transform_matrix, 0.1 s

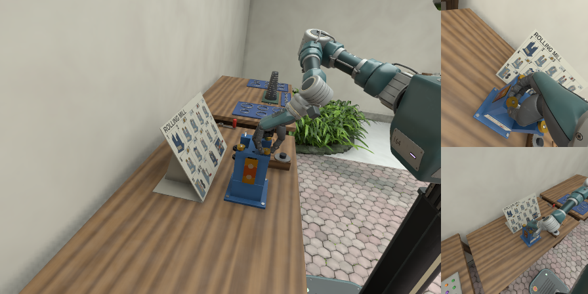R 439 -76 982, 0 0 -100, 100 -1 0, 16, tips 13 32 123, 24 62 125, 6 64 124, -9 40 59, -21 40 53. Base. Camera 533 618 1362, 7 -87 -49, -99 -12 8
matrix: 0.013 1.000 -0.003 0.439 1.000 -0.013 0.005 -0.076 0.005 -0.003 -1.000 0.982; gripper: 0.016; thumb: 0.013 0.032 0.123; index: 0.024 0.062 0.125; middle: 0.006 0.064 0.124; ring: -0.009 0.040 0.059; little: -0.021 0.040 0.053
base: 0.000 0.000 0.000

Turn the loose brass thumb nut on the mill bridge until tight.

matrix: 0.489 0.872 0.002 0.440 0.872 -0.489 0.004 -0.073 0.004 0.000 -1.000 0.984; gripper: 0.001; thumb: 0.021 0.067 0.106; index: 0.021 0.045 0.118; middle: 0.006 0.048 0.117; ring: -0.010 0.041 0.057; little: -0.021 0.040 0.052
base: 0.000 0.000 0.001
